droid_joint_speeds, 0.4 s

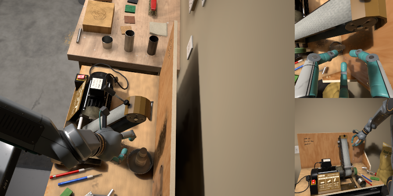R joints 8 14 103 30 52 -20, 599 50 271, 46 43 -78, 83 -53 20, 34, tips 0 -25 146, 21 13 146, -22 12 146. Torso joints 558. Camera 604 -270 1015, 6 55 -83, 99 8 12

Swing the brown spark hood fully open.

[-0.41, -0.46, 0.19, -0.79, -0.43, 1.55, 0.80, 0.000, 0.000, 0.000, -0.001, -0.002, 0.001, 0.003, -0.002, 0.000, 0.000]
